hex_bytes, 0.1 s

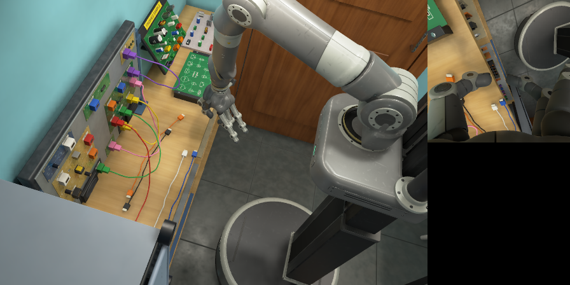R 130 1080 834, 3 100 -2, 77 -4 -63, 25, tips 0 -25 158, 30 123 159, 0 23 160, -30 125 157. Base. Camera 1946, 10 83 56, 99 -11 0

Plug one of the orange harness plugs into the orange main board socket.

7896F48048007FB819D61800800800800800800800800800800800800800800800
